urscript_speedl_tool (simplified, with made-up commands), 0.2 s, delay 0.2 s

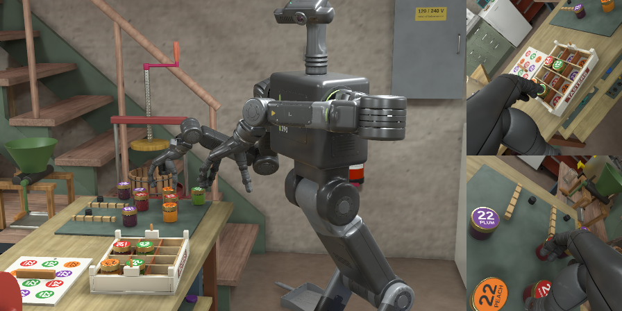R -253 613 2162, -1 100 0, -93 0 38, 64, tips 15 7 124, 24 87 125, 6 86 126, -10 40 66, -21 39 59. L -21 448 1564, 0 100 0, 87 0 -49, 96, tips 15 12 123, 21 -106 124, 4 -106 125, -13 -107 122, -28 -104 102. Base. Camera 740, 0 23 97, 100 2 0

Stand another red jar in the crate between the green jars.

right: speedl(in_tool([-0.048, 0.007, 0.057, -0.05, -0.01, 0.18]), a=5)
right: rq_move(84)
right: set_thumb([0.000, 0.000, 0.000])
right: set_index([0.000, 0.000, 0.000])
right: set_middle([0.000, 0.000, 0.000])
right: set_ring([0.000, 0.000, 0.000])
right: set_little([0.000, 0.000, 0.000])
left: speedl(in_tool([0.001, 0.001, -0.001, 0.00, 0.00, 0.00]), a=5)
left: rq_move(0)
left: set_thumb([0.000, 0.000, 0.000])
left: set_index([0.000, 0.000, 0.000])
left: set_middle([0.000, 0.000, 0.000])
left: set_ring([0.000, 0.000, 0.000])
left: set_little([0.000, 0.000, 0.000])
set_base([0.000, 0.000, 0.00])
